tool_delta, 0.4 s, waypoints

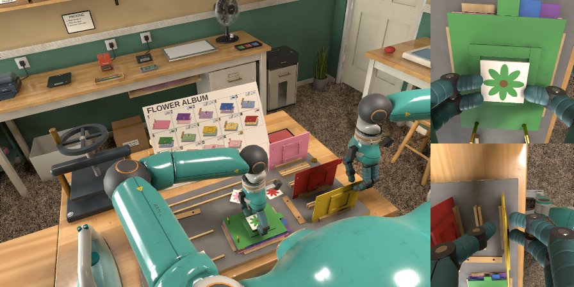R 334 629 633, -1 100 1, 34 1 -94, 15, tips 0 -16 146, 12 16 147, -12 16 147. L 44 714 584, 0 100 1, 34 1 -94, 43, tips 0 32 130, 12 -28 131, -12 -28 131. Base. Camera 1638, -6 59 81, 100 10 0

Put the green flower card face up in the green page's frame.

R500500500500500500485t500509500i500492500m500491500 L500500507500500500486t500494498i500505498m500505499 B500500500
